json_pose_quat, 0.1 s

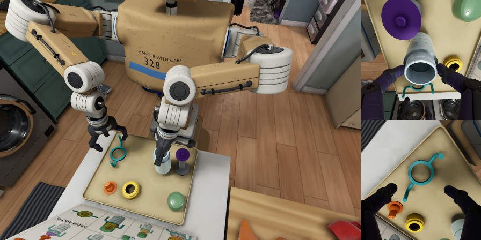R 398 -144 98, 0 0 -100, -71 70 0, 76, tips 0 -47 146, 0 46 147. L 417 61 147, 1 -19 -98, 100 0 1, 44, tips 0 31 146, 0 -31 147. Base. Camera 687 187 722, -59 -13 -80, -23 97 1
{"right": {"position": [0.398, -0.144, 0.098], "rotation": [0.000, -0.387, 0.922, 0.000], "gripper": 0.076, "thumb": [0.000, -0.047, 0.146], "index": [0.000, 0.046, 0.147]}, "left": {"position": [0.417, 0.061, 0.147], "rotation": [0.073, 0.704, 0.703, -0.065], "gripper": 0.044, "thumb": [0.000, 0.031, 0.146], "index": [0.000, -0.031, 0.147]}, "base": [0.000, 0.000, 0.000]}

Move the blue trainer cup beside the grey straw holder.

{"right": {"thumb": [0.000, -0.046, 0.146]}, "left": {"position": [0.373, 0.065, 0.147], "rotation": [0.073, 0.656, 0.748, -0.064], "gripper": 0.030, "thumb": [0.000, 0.018, 0.143], "index": [0.000, -0.013, 0.143]}}
